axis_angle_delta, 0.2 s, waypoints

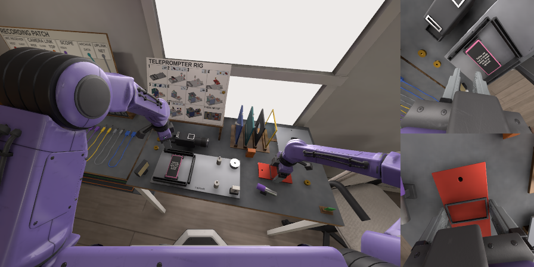R 437 -381 823, 0 1 -100, 98 -20 0, 84. L 520 158 957, -1 1 -100, -91 -43 0, 29. Base. Head 0 52. Camera 127 -1 1529, 62 0 -78, 0 -100 0

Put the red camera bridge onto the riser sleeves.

right position: -0.3 10.9 8.9; rotation: 0.00 -0.01 1.00 33.6; gripper: 7.4
left position: -0.1 0.0 0.0; rotation: -0.77 -0.21 -0.61 0.7
base: 0.0 0.0 -0.1
head: 0.5 -0.1
